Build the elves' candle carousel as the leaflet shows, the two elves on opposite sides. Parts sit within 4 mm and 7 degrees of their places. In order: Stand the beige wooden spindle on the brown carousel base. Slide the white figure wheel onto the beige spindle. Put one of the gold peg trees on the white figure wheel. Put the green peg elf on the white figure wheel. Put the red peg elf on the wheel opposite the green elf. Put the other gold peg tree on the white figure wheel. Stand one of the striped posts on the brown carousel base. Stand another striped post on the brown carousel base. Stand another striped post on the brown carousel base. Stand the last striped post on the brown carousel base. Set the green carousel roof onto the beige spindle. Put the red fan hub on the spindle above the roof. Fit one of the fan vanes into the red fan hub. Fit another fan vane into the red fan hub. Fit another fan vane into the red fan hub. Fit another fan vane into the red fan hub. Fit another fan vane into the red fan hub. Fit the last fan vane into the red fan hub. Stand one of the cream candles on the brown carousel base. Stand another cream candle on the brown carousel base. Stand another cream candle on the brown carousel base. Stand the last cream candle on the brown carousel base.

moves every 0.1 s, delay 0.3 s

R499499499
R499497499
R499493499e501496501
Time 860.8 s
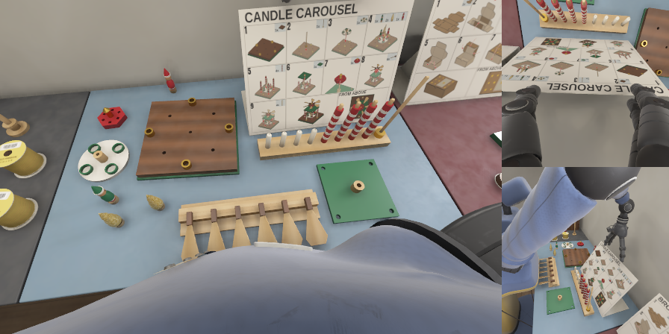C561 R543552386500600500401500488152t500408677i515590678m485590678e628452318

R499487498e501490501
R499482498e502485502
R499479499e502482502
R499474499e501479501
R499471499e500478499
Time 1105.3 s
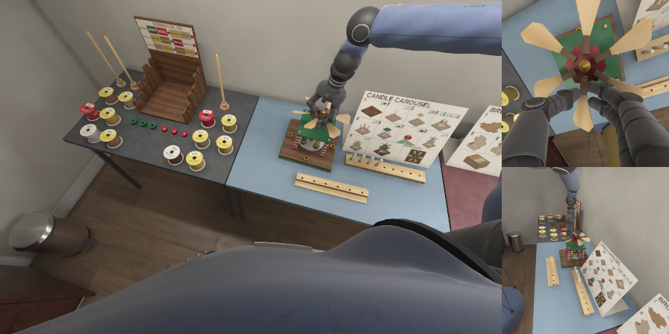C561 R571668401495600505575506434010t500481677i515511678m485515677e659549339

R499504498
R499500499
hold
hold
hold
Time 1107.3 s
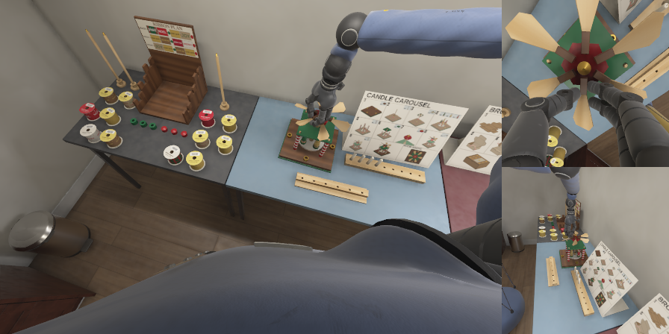C561 R568673404497600506542506410011t500480677i515511678m485516677e655553343

Ri500505500
Rt500499499m500500499
hold
Rt500501500m500499500
hold
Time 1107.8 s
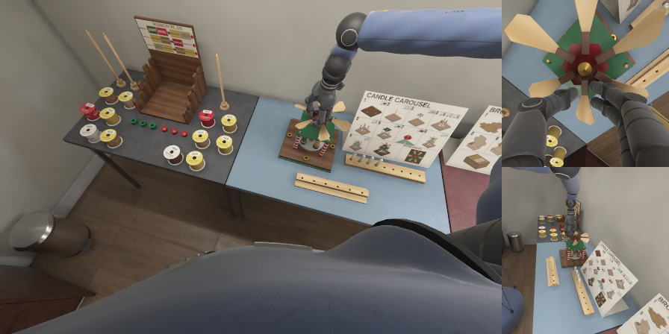C561 R568673404497600506542506410020t500476677i515516678m485520677e655553343

hold
R499490498
R500481497500502500500
R506479490501508499500i500505500m500501500
R513483482501516499500m500502501
R521489476501524499500
R527493475502530500500m500502501e523498474
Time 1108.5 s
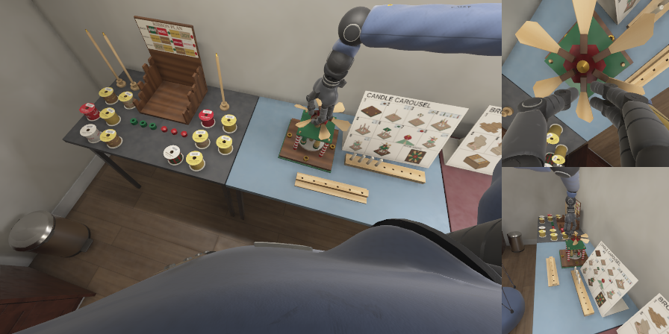C561 R568669404497600506541506409019t500477677i515517678m485519677e656552342

R529496478502532500500e521492476
R528498481502532500500e517490479
R526500484503533500500m500501500e516496480
R525501485504533500500e516501479
R525502485504533500500
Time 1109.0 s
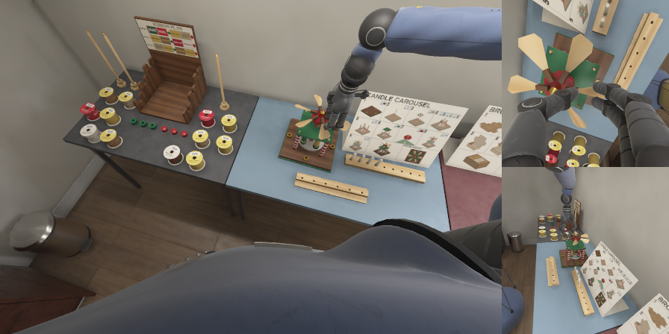C561 R582664392502599510490510401022t500477677i515522678m485521678e666548331

R524502486504533501500
R524504488504532501500
R524505489505532501500
R523507490506532501500e512505481
R522509491506532502500e511502482
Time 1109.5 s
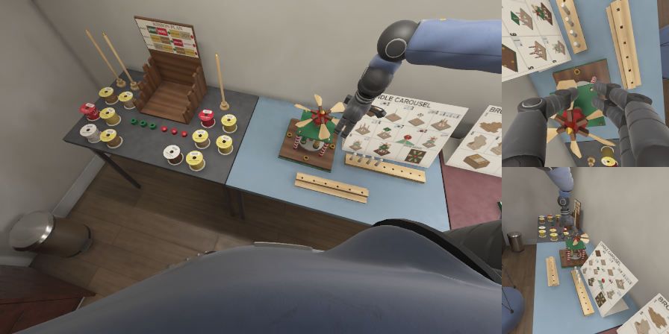C561 R596666385508599514434516427023t500477677i515522678m485522678e674548319

R521510492506532502500
R522512493507532502500
R521515494508532503500
R520517495508532503500
R518520497508532503500
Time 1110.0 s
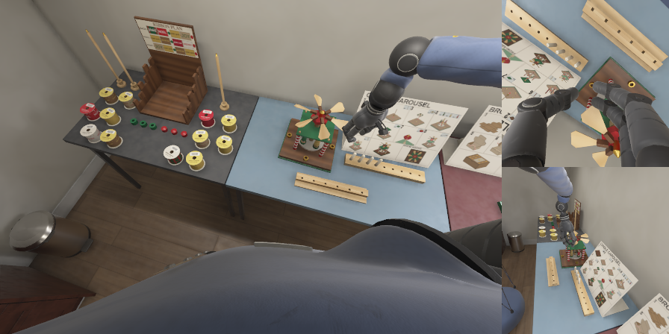C561 R609671380515597518404519480023t500477677i515522678m485522678e679551310

R516522499509531504500
R514525500509531504500e502507496
R513529501510531504500e499509500
R510532504510530504500e496512505
R508535505510529504500
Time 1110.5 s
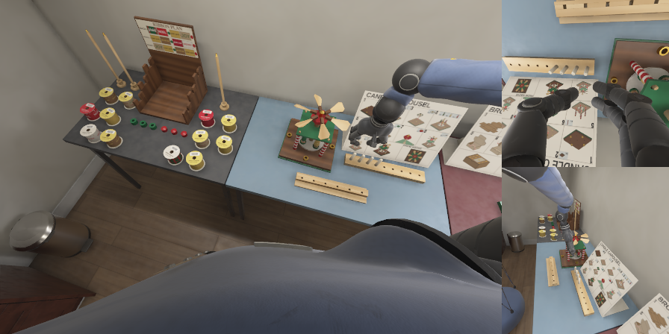C561 R620683379521595522409510541023t500477677i515522678m485522678e682556305

R504531505508523504500
R500523503506515503500
R499512501
R499502499501502500500
R499498498
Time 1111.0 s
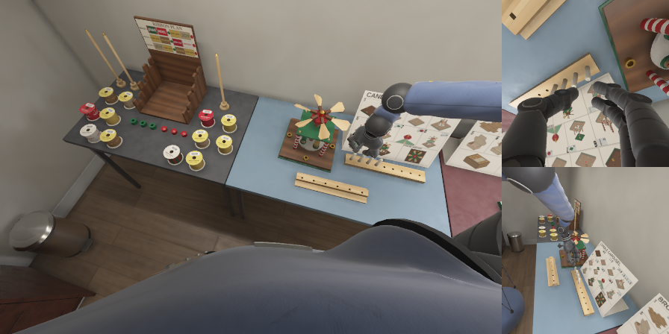C561 R625701382526593525441495581023t500477677i515522678m485522678e679561308

hold
R499499499
R500504500500499500500
R501510501500499501500
R501516500
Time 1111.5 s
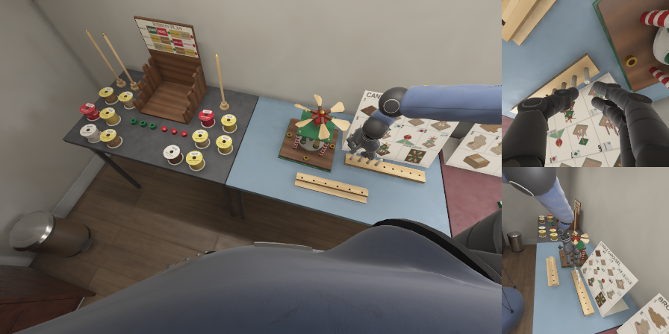C561 R625703382527593525444494583023t500477677i515522678m485522678e679563310

R500521499
R499525499
R499523500t500504500i500497500m500496500
R499518499i500496500m500495500
R499512499m500496500
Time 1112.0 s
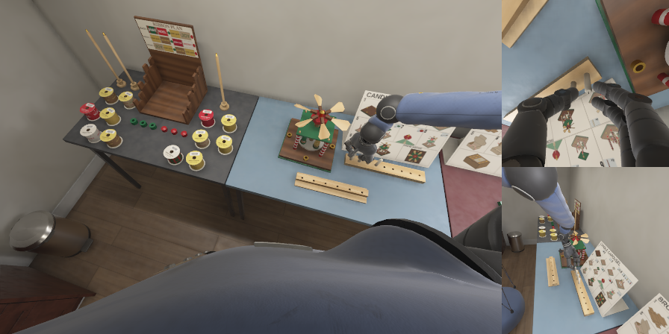C561 R625712383526593525444493582023t500477677i515522678m485522678e677566311

R499506499t500502499i500499500m500499500
Rt500501500i500499500m500499500
hold
Rt500503500i500497500m500496500
R499498499t500505500i500496500m500495500
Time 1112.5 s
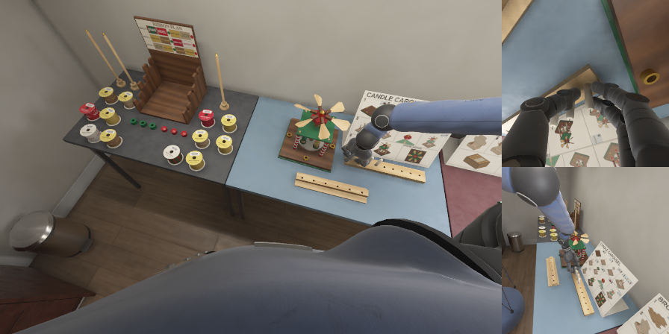C561 R625720383526593525444493582015t500481676i515519678m485518678e675571313

Rt500505500i500496500m500495500
Rt500505500i500496500m500495500
Rt500505500i500496500m500495500
Rt500502500i500501500m500495500
Ri500499500m500499500
Rt500502499i500498499m500499499
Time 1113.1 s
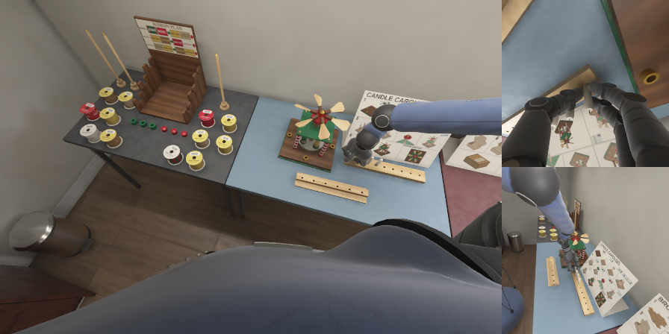C561 R625720383526593525444493582006t500486677i515515678m485513678e676571313

Rm500500499
Rt500503499i500496499m500499499
Ri500497499
hold
R499497499
